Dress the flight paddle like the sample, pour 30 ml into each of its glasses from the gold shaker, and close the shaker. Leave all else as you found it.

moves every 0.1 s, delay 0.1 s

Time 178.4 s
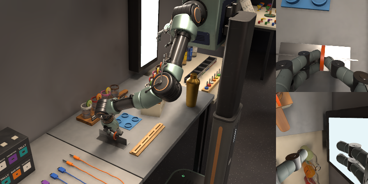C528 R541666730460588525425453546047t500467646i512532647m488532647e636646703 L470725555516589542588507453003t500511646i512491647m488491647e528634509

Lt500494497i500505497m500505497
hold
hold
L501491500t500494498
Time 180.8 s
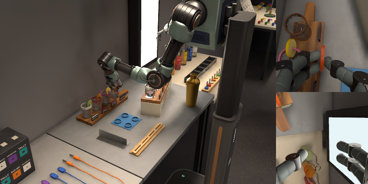C528 R541666731460588525425453546047t500467646i512532647m488532647e636646703 L466702645517590541587507450002t500510645i512491646m488491646e523653581

L499493554
L499498549500501500500
L499504541
L499510525
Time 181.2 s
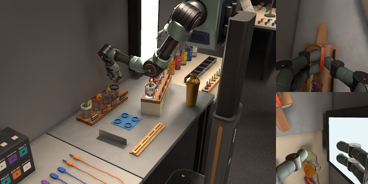C528 R541666731460588525425453546047t500467646i512532647m488532647e636646703 L465700665517589541586506450002t500510645i512491646m488491646e520647594

L500513509
L500509499
hold
hold
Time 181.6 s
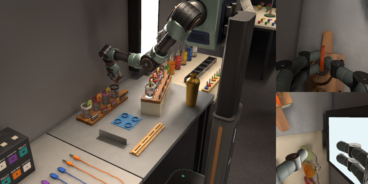C528 R541666731460588525425453546047t500467646i512532647m488532647e636646703 L465705672517589541586506450002t500510645i512491646m488491646e518644599

L501499499
hold
L500500500
L499502500499500499500
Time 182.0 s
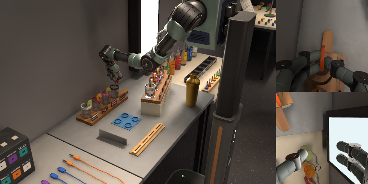C528 R541666731460588525425453546047t500467646i512532647m488532647e636646703 L465705672517589541586507450002t500510645i512491646m488491646e518644599

L498502500
L498503499499500499500
L499505499
L500507499
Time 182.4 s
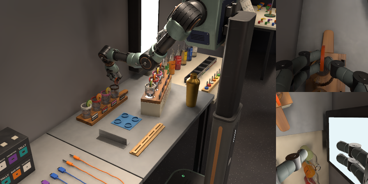C528 R541666731460588525425453546047t500467646i512532647m488532647e636646703 L464706672518590540586505450002t500510645i512491646m488491646e516642600

L501508499
L501508499
L501507499
L501507499
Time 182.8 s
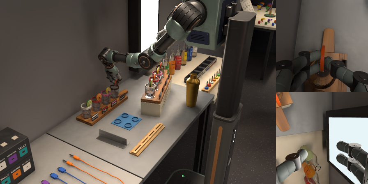C528 R541666731460588525425453546047t500467646i512532647m488532647e636646703 L464710672519590540586504450002t500510645i512491646m488491646e514641600

L501506499
L501504499
L500502499
L501500498
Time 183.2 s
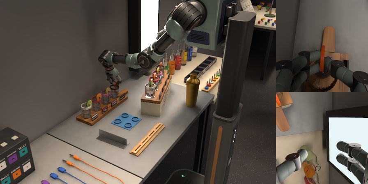C528 R541666731460588525425453546047t500467646i512532647m488532647e636646703 L464713672519590540586505450002t500510645i512491646m488491646e513641601

L501499498
hold
hold
Lt500497498i500502499m500502499
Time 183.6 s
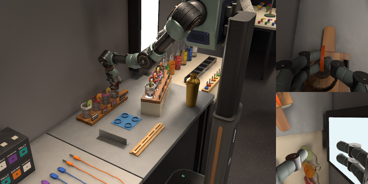C528 R541666731460588525425453546047t500467646i512532647m488532647e636646703 L464713672519590540586505450002t500510645i512491646m488491646e513640601

Lt500499500i500501500m500501500
Lt500501500i500499500m500499500
Lt500503500i500497500m500497500
Lt500504500i500496500m500496500
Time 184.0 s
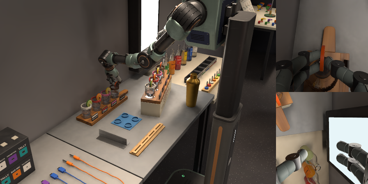C528 R541666731460588525425453546047t500467646i512532647m488532647e636646703 L464713672519590540586505450004t500511645i512490647m488490647e513640601

Lt500506500i500495500m500495500
Lt500506501
Lt500506501i500497500
Lt500505501
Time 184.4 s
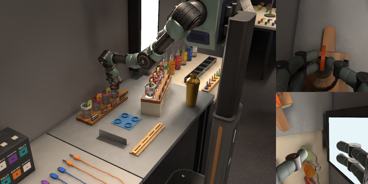C528 R541666731460588525425453546047t500467646i512532647m488532647e636646703 L464713672519590540586505450012t500515645i512486647m488486647e513640601

Lm500499500
Lm500498500
Lt500503501
hold
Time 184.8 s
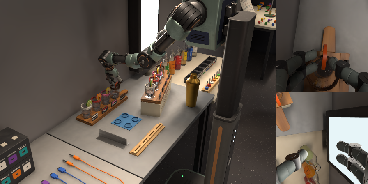C528 R541666731460588525425453546047t500467646i512532647m488532647e636646703 L464713672519590540586505450016t500518645i512484647m488485646e513640601

Lm500498501
Lm500497501
hold
Lt500502501
